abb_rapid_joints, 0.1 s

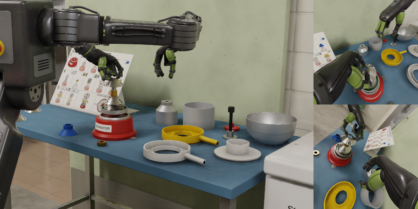R joints 81 70 -76 82 115 -71 -53, 497 -380 238, -1 0 -100, 50 87 0, 38, tips 15 20 124, 24 74 125, 6 73 125, -10 40 66, -21 39 59. L joints 90 6 -100 93 57 -44 90, 450 -196 210, -18 -43 -88, -92 39 0, 17, tips 17 -24 106, 17 -69 108, 7 -44 65, -10 -43 57, -21 -42 52. Torso joints 432. Base. Camera -1216 -840 524, 94 27 -22, 28 -96 1
T_ROB_R: MoveAbsJ [80.5,70.1,-76.1,81.6,114.8,-71.0,-53.0], vmax, fine, tool0;
T_ROB_R: g_MoveTo 38.1;
T_ROB_R: Set_thumb [14.8,20.3,124.2];
T_ROB_R: Set_index [23.6,73.7,125.1];
T_ROB_R: Set_middle [5.8,73.0,125.0];
T_ROB_R: Set_ring [-10.0,40.3,65.6];
T_ROB_R: Set_little [-21.3,38.9,59.2];
T_ROB_L: MoveAbsJ [89.8,5.8,-99.8,92.9,56.6,-44.3,89.8], vmax, fine, tool0;
T_ROB_L: g_MoveTo 17.4;
T_ROB_L: Set_thumb [16.9,-24.0,106.4];
T_ROB_L: Set_index [17.2,-68.7,108.0];
T_ROB_L: Set_middle [6.6,-44.1,65.1];
T_ROB_L: Set_ring [-10.1,-42.8,57.2];
T_ROB_L: Set_little [-21.4,-41.7,52.1];
Set_torso [432.3];
Set_base [0.0,0.0,0.0];

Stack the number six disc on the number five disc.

T_ROB_R: g_MoveTo 38.3;
T_ROB_R: Set_thumb [15.4,19.7,123.6];
T_ROB_R: Set_index [23.6,73.8,125.1];
T_ROB_R: Set_middle [5.7,73.2,125.0];
T_ROB_R: Set_ring [-10.1,40.5,65.7];
T_ROB_R: Set_little [-21.0,38.9,59.2];
T_ROB_L: MoveAbsJ [89.5,5.8,-100.0,92.8,56.2,-44.2,89.9], vmax, fine, tool0;
T_ROB_L: g_MoveTo 2.8;
T_ROB_L: Set_thumb [16.1,-25.9,104.8];
T_ROB_L: Set_index [17.4,-63.5,106.0];
T_ROB_L: Set_middle [6.6,-44.1,65.2];
T_ROB_L: Set_ring [-10.2,-42.8,57.1];
T_ROB_L: Set_little [-21.4,-41.0,51.6];
